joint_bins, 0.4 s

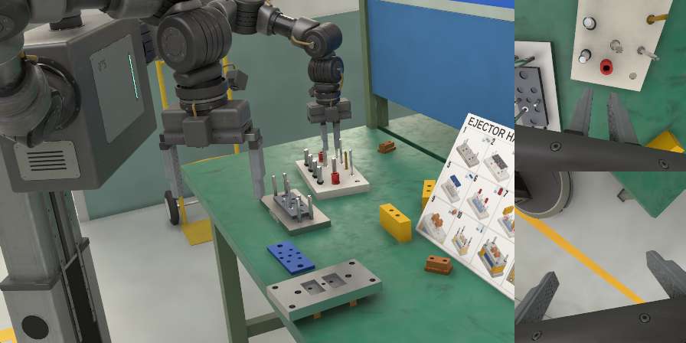R joints 149 51 -136 123 -76 31 -111, 410 -390 1221, 0 0 -100, 99 -13 0, 110. L joints 96 60 -116 88 -69 4 45, 492 505 963, -1 -1 -100, 96 29 -1, 20. Torso joints 836. Base. Camera 646 -1220 1568, -19 91 -36, 98 16 -11

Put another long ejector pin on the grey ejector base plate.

129 128 128 128 128 128 128 255 120 109 112 55 141 159 82 46 128 128 128 128
